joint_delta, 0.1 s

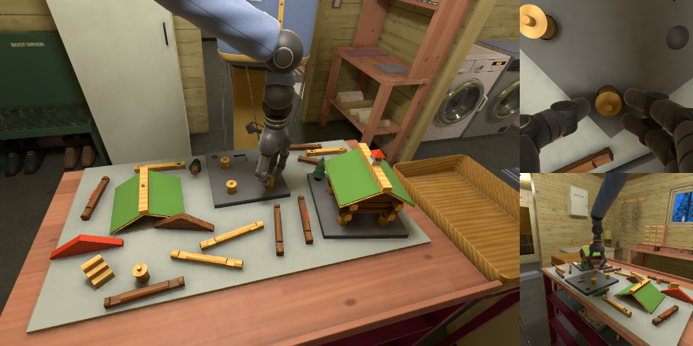R joints 98 15 -116 104 -65 2 27, 678 36 83, -1 -1 -100, -88 48 1, 36, tips 0 -30 176, 15 29 179, -15 28 178. Torso joints 818. Base. Camera 1296 -7 617, -76 1 -65, -2 100 5

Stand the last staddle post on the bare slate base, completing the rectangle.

R520510503503495520493501t500499500i500502500m500502500 T499 B500500500
